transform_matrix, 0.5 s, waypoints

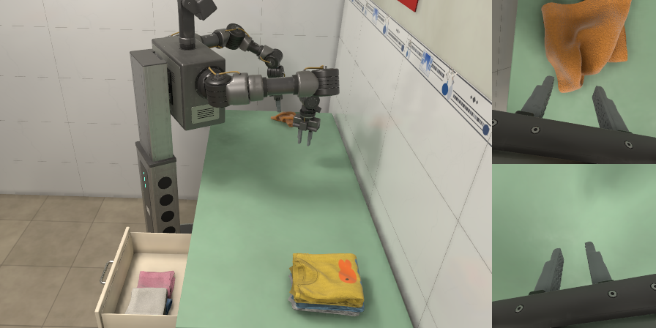R 500 -230 916, 0 0 -100, 58 -82 0, 32. L 658 237 862, 15 -2 -99, -44 -90 -5, 56. Base. Camera -548 -1575 1838, 41 74 -53, 88 -47 3
right matrix: 0.817 0.576 -0.001 0.500 0.576 -0.817 -0.001 -0.230 -0.002 0.000 -1.000 0.916; gripper: 0.032
left matrix: 0.885 -0.440 0.153 0.658 -0.442 -0.897 -0.022 0.237 0.147 -0.048 -0.988 0.862; gripper: 0.056
base: 0.000 0.000 0.000

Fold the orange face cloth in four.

right matrix: 0.817 0.576 -0.001 0.500 0.576 -0.817 -0.001 -0.230 -0.002 0.000 -1.000 0.917
left matrix: 0.877 -0.473 0.088 0.646 -0.474 -0.881 -0.015 0.255 0.085 -0.028 -0.996 0.827
